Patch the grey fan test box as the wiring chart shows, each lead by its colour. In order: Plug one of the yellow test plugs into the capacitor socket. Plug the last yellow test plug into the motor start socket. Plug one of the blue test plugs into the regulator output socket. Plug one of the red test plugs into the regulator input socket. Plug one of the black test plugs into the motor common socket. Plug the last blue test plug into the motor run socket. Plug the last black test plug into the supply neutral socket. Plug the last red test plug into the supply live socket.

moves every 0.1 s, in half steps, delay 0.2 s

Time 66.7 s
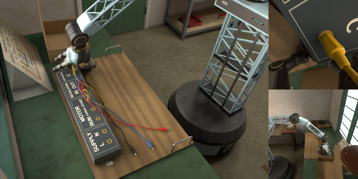C546 R443709489491595529400492498026t500475657i530625657m500524660r470624657e541579496

Rt500502501m500495500
Rt500502501m500495500
Rt500502501m500495500
Rt500503501m500495500
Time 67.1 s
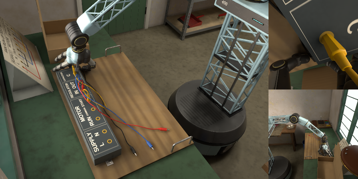C546 R443709489492595529400492498017t500478657i530625657m500518660r470624657e541579495

Rt500503501m500495500
Rt500499501m500499499
Rt500499500i500499501m500497497r500499501
Rt500501499i500495504m500495496r500496503
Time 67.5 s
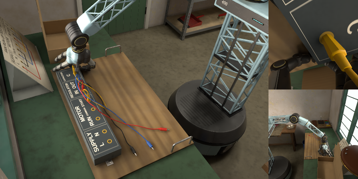C546 R443709489492595529400492498009t500481657i530625657m500513661r470624657e541579495

R499506502t500502500i500491508m500494497r500493506
Rr500492506
Rt500503500i500492506m500495498r500492506
Rt500504500i500492506m500495498r500492506
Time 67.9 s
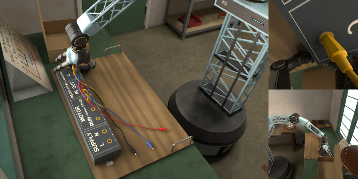C546 R443710489491595529400492498007t500481656i530619662m500511659r470620661e541579495

Ri500492506r500492505
Rt500505499i500492506m500492496r500493505
R502498501t500510496i500495503m500484491r500494504
R502490501t500514493i500495503m500477485r500495503
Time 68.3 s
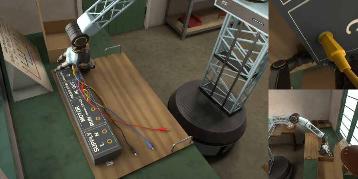C546 R442710489491595529400491498006t500481656i530615665m500511659r470611667e541579495

R501480503t500514492i500496503r500493504
R502470501t500516491i500498501m500475483r500493504
R505462496496504502500t500515492i500501499m500477485r500494504
R514458492491510506500t500511494i500499501m500481489r500493504
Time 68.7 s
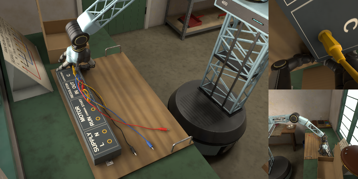C546 R443707489491595529400491498005t500482657i530607671m500511660r470603672e542575495

R527448484484518514500t500508496i500494504m500486492r500491504e530410481
R537438474477524521500t500507496i500494503m500487492r500494502e550390461
R551432463473530525500t500508495i500499500m500485491r500498501e567384450
R560434460470534526500t500510494i500502499m500483489e571384462
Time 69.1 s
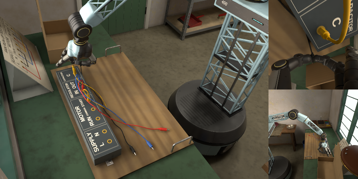C546 R445699488487596524401485506005t500483657i530607671m500511661r470595676e545564493

R566440451465536526500t500509495i500497501m500485491e567388483
R573446444463536526500t500511494i500497502m500482489r500501500e562394499
R575454436460536527500t500509495i500499500m500485491r500499500
R574460430460534527500t500511494i500499500m500482489r500500499
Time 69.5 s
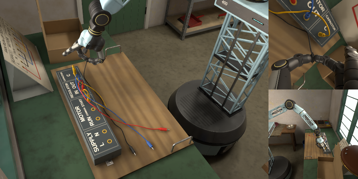C546 R457685478472596507411471534005t500483657i530604672m500511661r470594677e559539486

R569472427460534527500t500509495m500485491r500499500
R560482422460532530500t500508496i500497502m500486492r500501500
R546492418461532532500i500496502
R532498414463532533500t500510495i500497501m500484490r500501500
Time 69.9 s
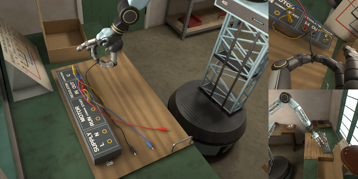C546 R474676461449585488433470568005t500483657i530600674m500511661r470593677e571521487

R516502409466532536500t500511493i500499500m500481488
R507506405470534538500t500513492i500499500m500479486e513560419
R497510406471536539500t500514491i500497501m500477484e519578401
R490512409473538540500t500516490i500497501m500475482e521592398
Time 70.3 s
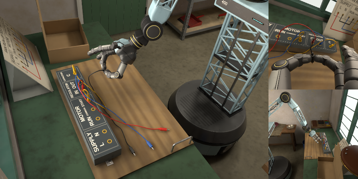C546 R479675442427566484459477588005t500483657i530597675m500511661r470594677e573527477

R483514414476542539500e522606400
R480520419480544537500t500517490m500474482
R476526429483544534500
R472532438487542529500
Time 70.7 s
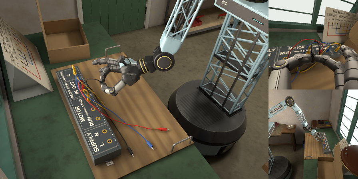C546 R477676427411545495488487598005t500483657i530595676m500511661r470594677e577541462

R476532455489532521500
R481526470494520513500
R488514485496510507500t500514491m500475484r500499500
R494506494498502503500t500511493i500497501m500480488r500497501
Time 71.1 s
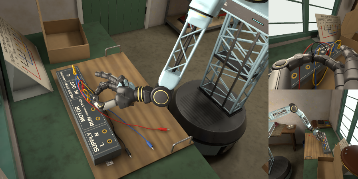C546 R471682414406527521521499598005t500483658i530594676m500511661r470594677e578569448

Rt500508496i500496502m500484491r500496501
Ri500498501m500485491r500499500
Ri500501500r500501500
Ri500502499r500503499
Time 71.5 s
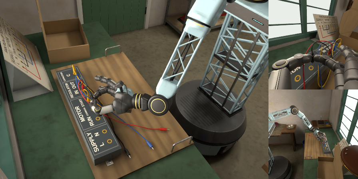C546 R470683413406525523524500597005t500483658i530592677m500511661r470592677e578571448

hold
hold
R499502502
R500506500499500502500
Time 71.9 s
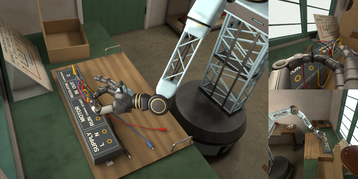C546 R470683413406525523523500597005t500483658i530593677m500511661r470594677e578571448

R501510498498500503500
R504518498497500505500
R504524498497500505500
R503522499500500504500
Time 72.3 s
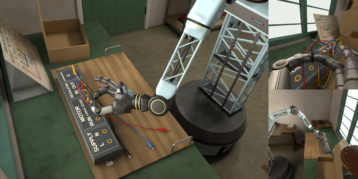C546 R470684413406524523523501597005t500483658i530593677m500511661r470594677e578573447

R501516498500500504500
R501510498
R500506500
R499506502
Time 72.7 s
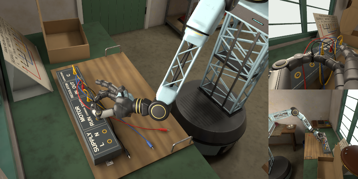C546 R471689412405521523524503597005t500483658i530593677m500511661r470594677e578578446

R496508502
R497510501
R500510500
hold
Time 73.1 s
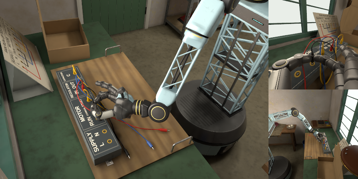C546 R470690412405521522524503597005t500483658i530593677m500511661r470594677e578580446

Rt500510494i500501500m500482489r500501500
Rt500512493m500480487
Rt500513492m500478485
Rt500515491m500475483
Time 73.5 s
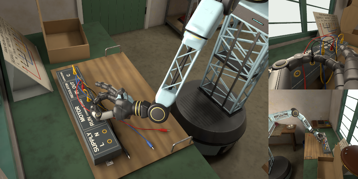C546 R470691413405521522524503597005t500483658i530594677m500511661r470594676e578581446

R500504500t500517489m500472480
R500508500
R500510500
R500512500
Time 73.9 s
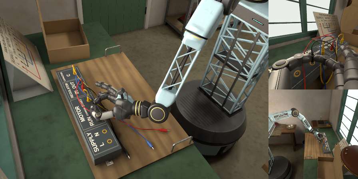C546 R470691413405521522524503597005t500483658i530594677m500511662r470595676e578581446

R500512500
R502514501
R502516501
R503518499
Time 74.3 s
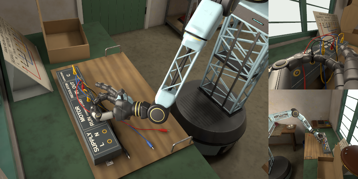C546 R470693413405521522524503597005t500483658i530594677m500511662r470595676e578582446

R501518498
R503516499
hold
hold
